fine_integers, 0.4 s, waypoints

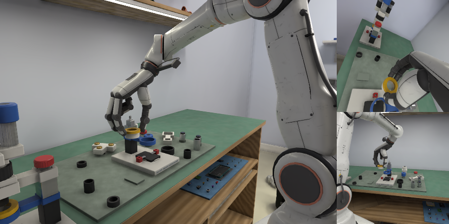R 564 130 145, -4 -1 -100, 12 99 -2, 45, tips 21 32 177, 34 99 178, 9 99 178, -14 60 80, -31 59 72. Base. Camera -117 462 359, 80 -56 -21, -57 -82 1
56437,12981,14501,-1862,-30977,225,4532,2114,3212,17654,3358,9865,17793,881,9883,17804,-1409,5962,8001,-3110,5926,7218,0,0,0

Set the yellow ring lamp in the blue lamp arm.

56539,8859,14357,2583,-30464,320,2986,2115,4009,17554,3357,9567,17731,888,9586,17714,-1422,6008,7957,-3029,5906,7241,1,-1,-1
